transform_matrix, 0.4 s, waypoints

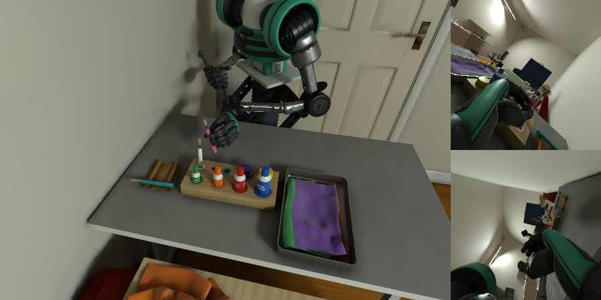R 215 53 196, -39 78 48, 85 51 -14, 18, tips 15 30 125, 21 63 125, 4 63 125, -13 63 121, -28 66 110. L 411 351 126, 93 32 -15, 28 -93 -24, 8, tips 15 -35 124, 21 -59 125, 4 -57 125, -13 -55 122, -27 -55 109. Base. Camera 685 1016 630, -35 -71 -61, -90 43 1
right matrix: 0.354 0.848 -0.394 0.215 -0.354 0.511 0.783 0.053 0.866 -0.137 0.481 0.196; gripper: 0.018; thumb: 0.015 0.030 0.125; index: 0.021 0.063 0.125; middle: 0.004 0.063 0.125; ring: -0.013 0.063 0.121; little: -0.028 0.066 0.110
left matrix: 0.217 0.281 0.935 0.411 -0.185 -0.929 0.322 0.351 0.958 -0.243 -0.150 0.126; gripper: 0.008; thumb: 0.015 -0.035 0.124; index: 0.021 -0.059 0.125; middle: 0.004 -0.057 0.125; ring: -0.013 -0.055 0.122; little: -0.027 -0.055 0.109
base: 0.000 0.000 0.000

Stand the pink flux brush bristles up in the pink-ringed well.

right matrix: 0.354 0.848 -0.394 0.216 -0.354 0.511 0.783 0.053 0.866 -0.138 0.481 0.195; index: 0.021 0.064 0.125; little: -0.028 0.065 0.109
left matrix: 0.052 0.384 0.922 0.419 -0.153 -0.909 0.387 0.396 0.987 -0.162 0.012 0.125; gripper: 0.000; thumb: 0.014 -0.047 0.120; index: 0.021 -0.050 0.123; middle: 0.005 -0.054 0.124; ring: -0.013 -0.053 0.121; little: -0.028 -0.055 0.109
